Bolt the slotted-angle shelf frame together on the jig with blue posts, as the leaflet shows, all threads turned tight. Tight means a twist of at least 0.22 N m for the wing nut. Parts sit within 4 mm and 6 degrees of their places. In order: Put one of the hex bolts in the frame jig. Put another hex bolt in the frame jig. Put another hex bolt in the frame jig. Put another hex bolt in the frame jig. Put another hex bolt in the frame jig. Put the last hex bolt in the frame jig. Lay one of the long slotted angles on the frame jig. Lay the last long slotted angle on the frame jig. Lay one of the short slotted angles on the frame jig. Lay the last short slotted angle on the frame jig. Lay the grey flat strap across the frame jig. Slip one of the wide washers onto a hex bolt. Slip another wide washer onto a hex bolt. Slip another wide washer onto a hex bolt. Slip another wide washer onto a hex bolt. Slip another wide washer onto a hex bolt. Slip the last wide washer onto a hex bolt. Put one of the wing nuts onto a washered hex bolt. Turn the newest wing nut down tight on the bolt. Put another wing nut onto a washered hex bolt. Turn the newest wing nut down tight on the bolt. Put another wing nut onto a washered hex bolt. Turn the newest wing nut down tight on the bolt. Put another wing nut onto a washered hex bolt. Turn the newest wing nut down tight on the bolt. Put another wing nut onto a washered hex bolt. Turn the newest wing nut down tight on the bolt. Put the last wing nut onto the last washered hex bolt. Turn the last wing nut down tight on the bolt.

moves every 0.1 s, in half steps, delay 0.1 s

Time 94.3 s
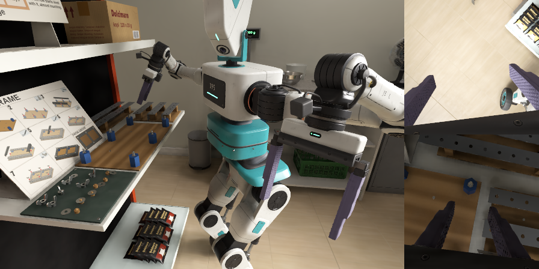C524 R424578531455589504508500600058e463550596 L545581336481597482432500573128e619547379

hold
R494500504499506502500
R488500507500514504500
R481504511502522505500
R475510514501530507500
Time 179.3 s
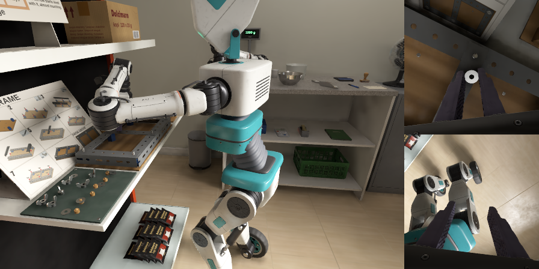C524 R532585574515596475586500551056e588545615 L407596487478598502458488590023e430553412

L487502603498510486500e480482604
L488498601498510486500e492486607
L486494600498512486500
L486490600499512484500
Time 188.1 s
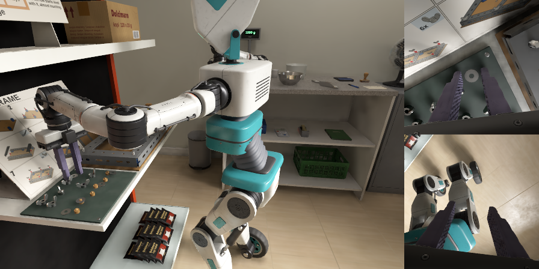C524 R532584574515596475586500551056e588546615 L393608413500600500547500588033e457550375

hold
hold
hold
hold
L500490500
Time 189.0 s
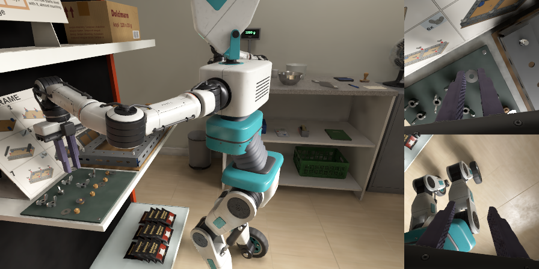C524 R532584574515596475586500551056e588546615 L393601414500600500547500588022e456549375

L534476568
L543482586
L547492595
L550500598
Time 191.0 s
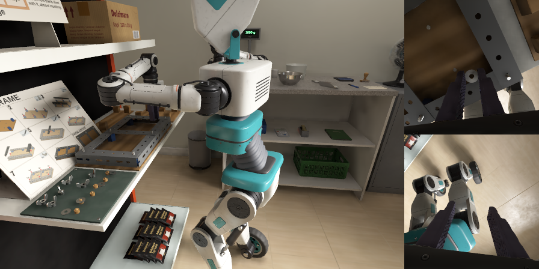C524 R532584574515596475586499551056e588546615 L443595514500600499547501588022e426544441

L529494559
L516500535
hold
hold
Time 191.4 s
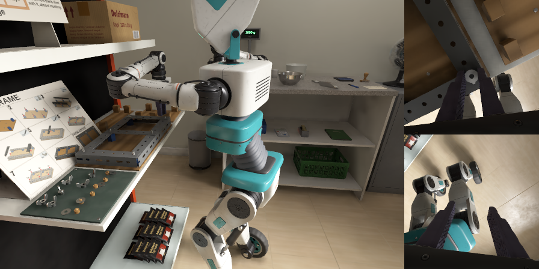C524 R532584574515596475586500551056e588546615 L449594526499600499547501588022e428542456

L498500499501500498500
L500500500
hold
L503500499
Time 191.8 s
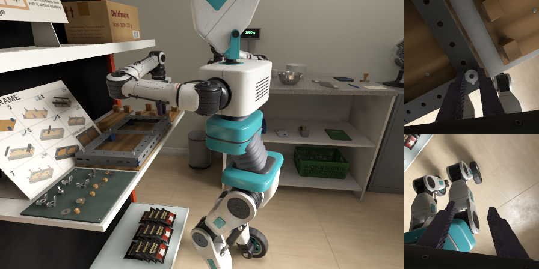C524 R532584574515596475586500551056e588546615 L449594526500600500547500588022e428542455

L506500496
L510500494
L515502492
L515502492
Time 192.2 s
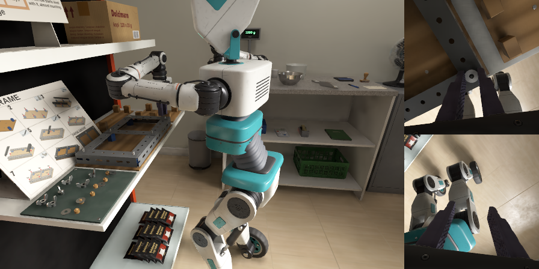C524 R532584574515596475586500551056e588546615 L451594525500600500547500588022e428542455

L509502495
L504502497
hold
hold
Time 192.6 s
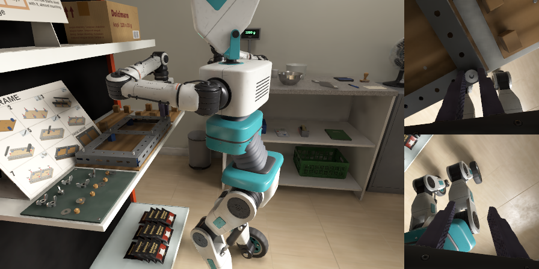C524 R532584574515596475586500551056e588546615 L453594524500600500547500588022e428542455

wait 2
L499502502
L500506500
L500510500
L500510500
L500510500
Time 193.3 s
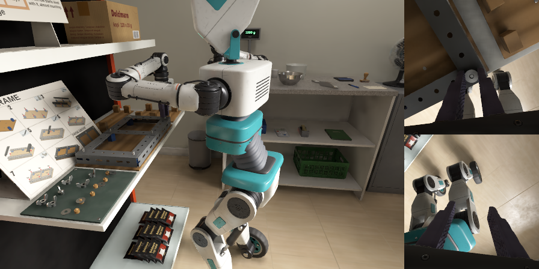C524 R532584574515596475586500551056e588546615 L452595524500600500547500588022e428543455

L500510500
L500510500
L500508500
L500506500
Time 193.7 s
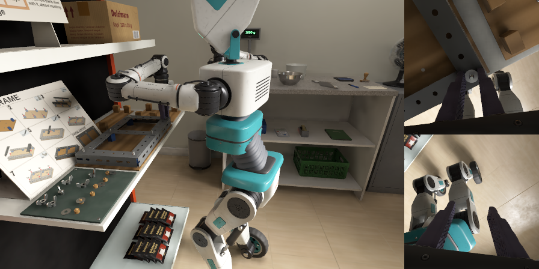C524 R532584574515596475586500551056e588546615 L453597524500600500547500588022e428544454

L500506500
hold
hold
L500500500
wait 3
L500500500500500500511
hold
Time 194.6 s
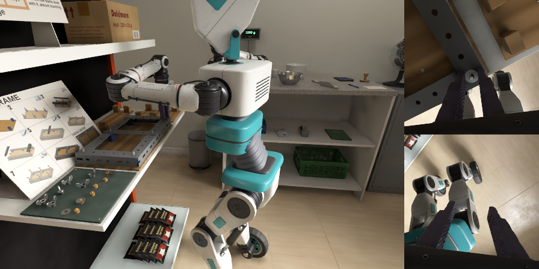C524 R532584574515596475586500550056e588546615 L453598524500600500547500588022e428544455

hold
hold
L500494500
L500478500
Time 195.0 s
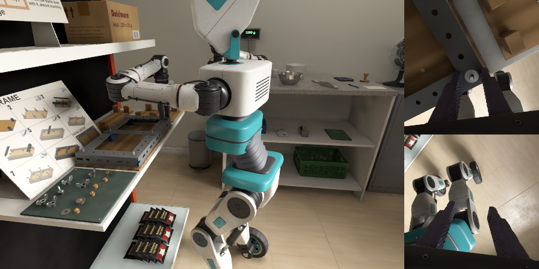C524 R532584574515596475586500551056e588546615 L453597524500600500547500588033e428544455

L499470493e502466492
L495480478e498466472
L487494454e493484450
L480502423
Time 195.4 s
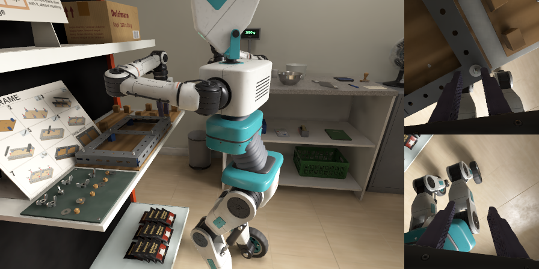C524 R532584575515596475586500551056e588546615 L452593521500600500548500588033e428539452

L474500403
L473500396
L473500396
L473500396
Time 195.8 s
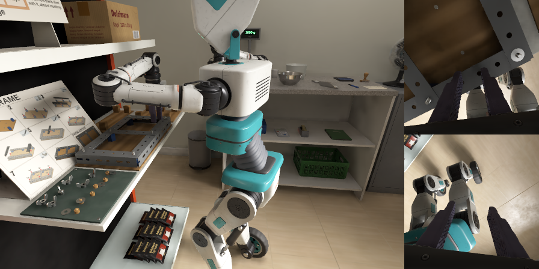C524 R532584574515596475586500550056e588546615 L446593500500600501547499588033e426541432

L473502396
L473502396
L473500396
L473502396e555506398
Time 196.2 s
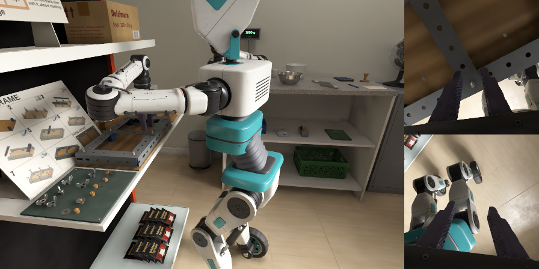C524 R532584574515596475586500550056e588546615 L440593477500600501547499588033e432544407

L473504396
L473504396
L473506396
L473506396
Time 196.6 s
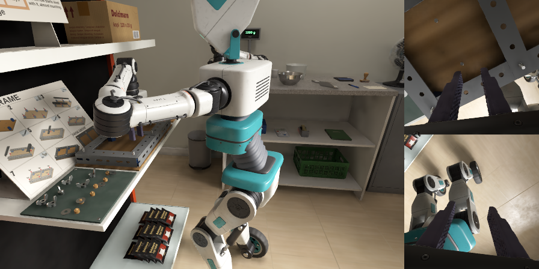C524 R532584574515596475586500550056e588546615 L434594454500600501547499588033e445546385

L471504396499500502500
L471504396
L473506396
L473508396
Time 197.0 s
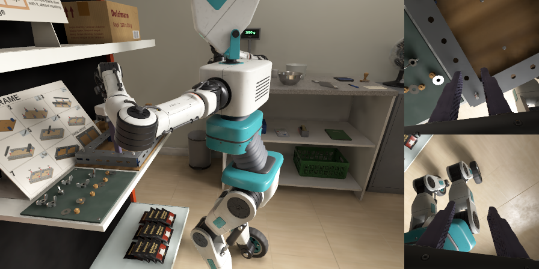C524 R532584574515596475586500550056e588546615 L428595431500600501547499588033e463549370

L473508396
L473510397e554506477
L473512397e546506485
L473514397e539504488
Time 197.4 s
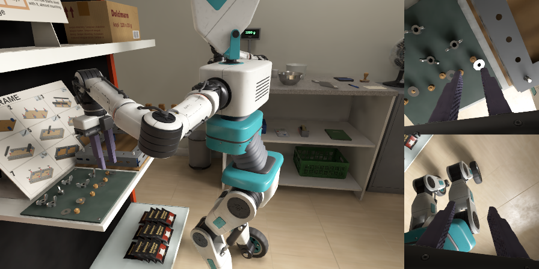C524 R532584574515596475586500550056e588546615 L423597409500600501547499588033e478549363

L473516400e532502489
L473514400e523500494
L475512410e515500496
L483512436
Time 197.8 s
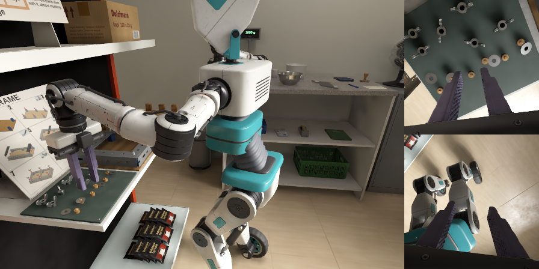C524 R532584574515596475586500551056e588546615 L417600386501600501547499588033e485550361

L490508462
L495502484
hold
hold
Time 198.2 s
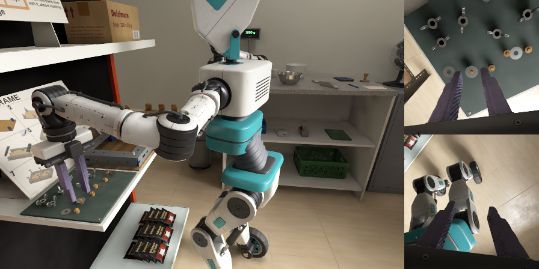C524 R532584574515596475586500550056e588546615 L415602379500600500548500588033e486550361

hold
hold
L500506500
L500512500
L500518500
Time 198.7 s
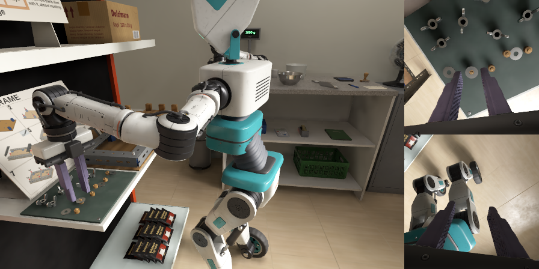C524 R532584574515596475586500551056e588546615 L415602379500600500548500588033e486550361

L500522500
L500518500
L500510500
L500504500
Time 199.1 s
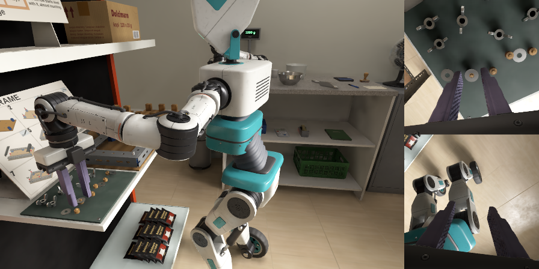C524 R532584574515596475586500551056e588546615 L415606379500600500548500588033e487550361

hold
hold
L500500500500500500468
hold
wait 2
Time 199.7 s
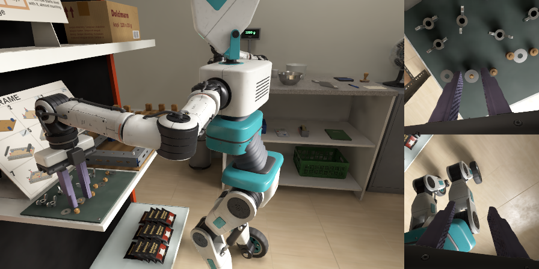C524 R532584574515596475586500551056e588546615 L415607379500600500548500588033e487550361

hold
hold
L500498500
L500488500
L498480504
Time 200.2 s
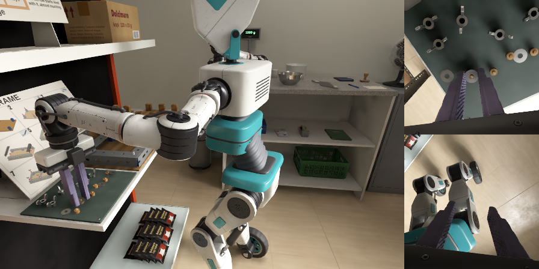C524 R532584574515596475586500551056e588546615 L415607379500600500548500588022e487550361

L488482514
L474488530
L455488551
L441484574
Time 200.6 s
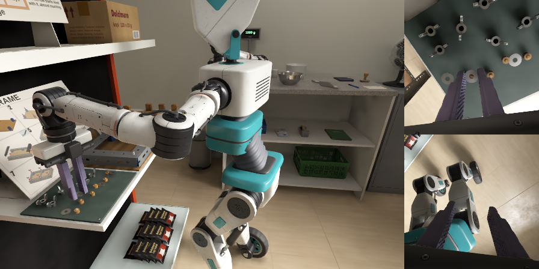C524 R532584574515596475586500551056e588546615 L412603382500600500548500588022e483549362

L438480585
L441480589
L446480592
L451480594
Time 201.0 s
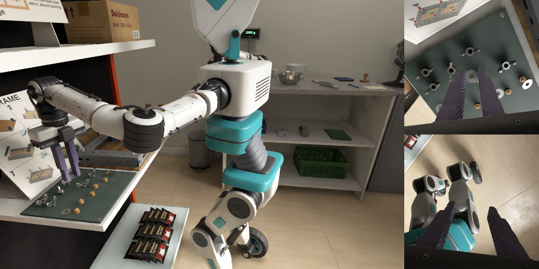C524 R532584574515596475586500551056e588546615 L399599400500600500548500588022e465549369

L459480598
L464482600e436492558
L472486602e440490558
L477490605e447492558
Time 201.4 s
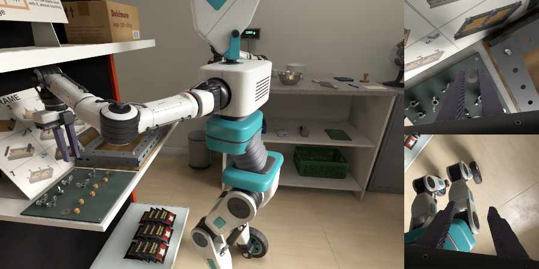C524 R532584574515596475586500551056e588546615 L390595421501600500547500588022e449548381

L485496607
L494498608
L501500607
L507500608
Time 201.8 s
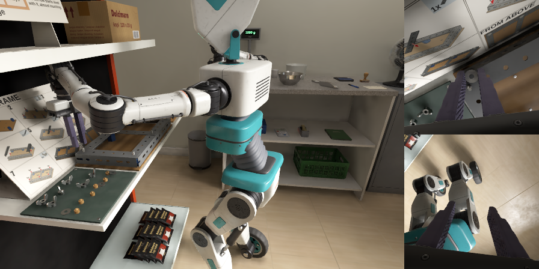C524 R532584574515596475586500551056e588546615 L387593444500600500547500588022e438547394

L514500607
L521500606e470494565
Re500500500 L527500603e475490564
L528500596
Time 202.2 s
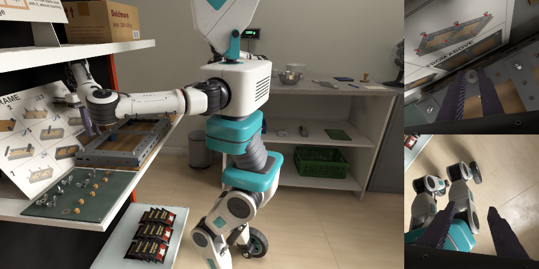C524 R532584574515596475586500551056e588545615 L390593468500600499547501588022e431547409

L524500574
L518498549
L509500522
hold
